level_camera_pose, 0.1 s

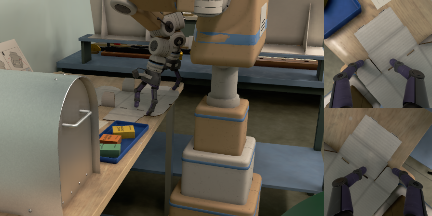R 22 551 1840, -18 96 23, 95 10 31, 61, tips 0 -36 146, 0 42 147. L -64 551 1568, -28 96 -9, -60 -10 80, 62, tips 0 36 146, 0 -42 147. Base. Camera 580, 1 33 94, 100 -2 0
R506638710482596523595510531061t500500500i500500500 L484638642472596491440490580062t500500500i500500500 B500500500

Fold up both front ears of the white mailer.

R505634708483596521595511529046i500488499 L485634644474596492439490578046i500512499
